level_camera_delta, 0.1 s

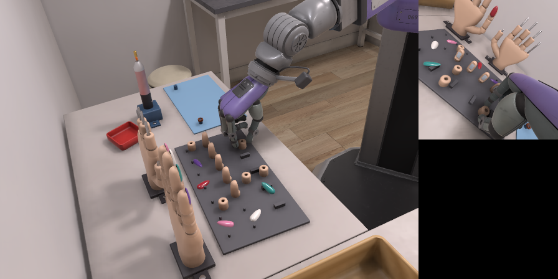R 18 485 612, 0 100 0, -92 0 -39, 4, tips 15 32 122, 15 64 122, 6 36 87, -8 31 78, -18 32 70. Base. Camera 1312, -7 61 79, 99 11 0

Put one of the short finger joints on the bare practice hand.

R500501500500500500497t500503500i500501500m500500500r500500500l500500501 B500500500
